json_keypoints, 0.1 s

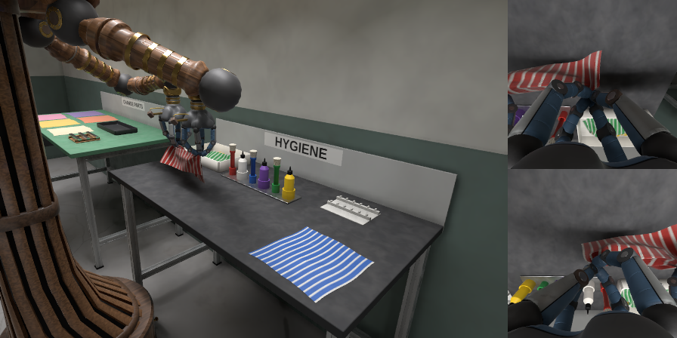R 483 -230 169, 0 0 -100, 70 72 0, 0, tips 0 8 175, 14 -1 169, 0 21 173, -13 3 175. L 488 -40 168, 1 -1 -100, -71 70 -1, 0, tips 0 1 176, 15 -1 171, 5 -13 168, -7 -9 182. Base. Camera -206 -1243 529, 66 67 -33, 72 -70 2
{"right": {"points": [483.1, -230.2, 288.5, 475.8, -237.1, 168.5, 489.8, -222.8, 168.5], "thumb": [0.0, 8.0, 175.0], "index": [13.5, -0.8, 169.1], "middle": [-0.1, 20.7, 173.4], "ring": [-12.8, 3.0, 174.9]}, "left": {"points": [487.3, -39.5, 288.3, 481.0, -33.1, 168.2, 495.3, -47.1, 168.4], "thumb": [0.0, 1.4, 176.5], "index": [14.7, -0.9, 171.3], "middle": [4.6, -13.2, 168.1], "ring": [-6.5, -8.7, 182.0]}, "base": [0.0, 0.0, 0.000]}

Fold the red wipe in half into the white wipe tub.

{"right": {"points": [489.5, -207.7, 289.7, 482.4, -214.4, 169.7, 496.3, -200.1, 169.7], "thumb": [0.0, 30.9, 157.1], "index": [-4.5, 0.2, 156.5], "middle": [-0.1, -8.3, 153.4], "ring": [22.1, 0.0, 147.9]}, "left": {"points": [493.2, -18.2, 289.6, 486.4, -10.7, 169.6, 500.8, -24.5, 169.6], "thumb": [0.0, -23.6, 156.8], "index": [-10.0, -0.2, 153.5], "middle": [0.3, 2.2, 157.8], "ring": [45.7, 0.3, 140.1]}}
